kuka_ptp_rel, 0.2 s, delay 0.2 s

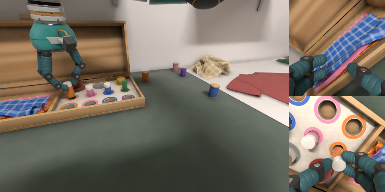R joints 96 26 -61 76 68 -90 -52, 564 27 68, 13 5 -99, -48 88 -1, 12, tips 0 -14 146, 12 15 146, -12 15 147. L joints 15 3 8 139 11 -69 39, 485 243 84, 88 -10 -47, -41 -66 -63, 29, tips 0 24 145, 12 -23 147, -12 -23 147. Torso joints 415. Base. Head -24 30. Camera 183 -37 209, 79 -35 -50, -41 -91 0

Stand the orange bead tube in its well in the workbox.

R: PTP_REL {A1 -0.27, A2 -0.10, A3 -0.14, A4 -0.15, A5 -0.23, A6 0.30, A7 -0.09}
R: GRIP(0.0)
L: GRIP(29.8)
